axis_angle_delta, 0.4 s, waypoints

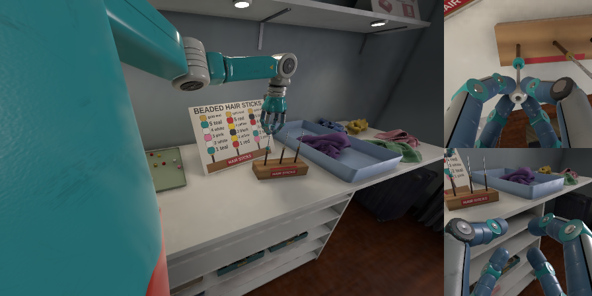R 320 -29 147, 85 53 -1, 38 -61 -70, 30, tips 0 -22 123, 22 0 123, 0 21 123, -22 0 123. L 557 427 202, 0 0 -100, 96 29 0, 12, tips 0 12 123, 12 0 123, 0 -13 124, -13 0 123. Base. Head 58 28. Camera 124 77 407, 47 75 -47, 85 -53 0

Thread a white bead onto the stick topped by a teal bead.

right position: 0.0 0.0 0.0; gripper: 2.9; thumb: 0.0 0.0 0.0; index: 0.0 0.0 0.0; middle: 0.0 0.0 0.0; ring: 0.0 0.0 0.0
left position: 0.0 0.0 -0.3; gripper: 0.0; thumb: 0.0 -0.5 -0.2; index: -0.6 0.0 -0.3; middle: 0.0 0.6 -0.3; ring: 0.6 0.0 -0.3
base: 0.0 0.0 0.0
